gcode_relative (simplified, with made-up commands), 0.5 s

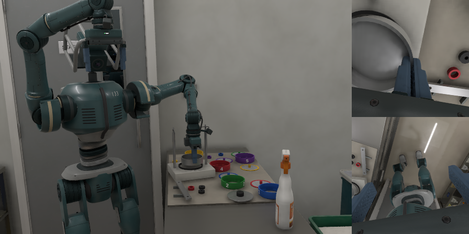R 408 -84 572, 0 0 -100, 0 -100 0, 110. L 222 400 104, 1 1 -100, 92 -40 0, 3. Base. Camera 1465 -500 601, -83 53 -18, 55 84 -3

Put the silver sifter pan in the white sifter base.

T2 G91 G1 X-9.1 Y0.8 Z-5.7 A-0.2 B0.3 C0.2 S0.0
